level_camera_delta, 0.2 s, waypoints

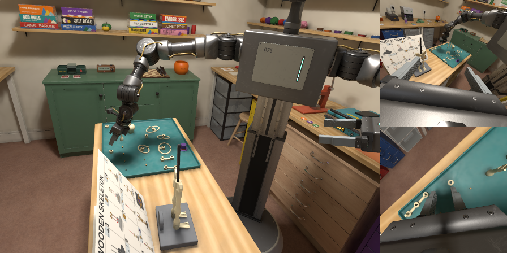R -344 625 1010, -43 90 8, 18 0 98, 35. L 384 259 539, -80 28 54, 56 0 83, 110. Base. Camera 726, 3 45 89, 100 -8 0

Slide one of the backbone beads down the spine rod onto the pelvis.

R480530524500503503500 L500500500 B500500500
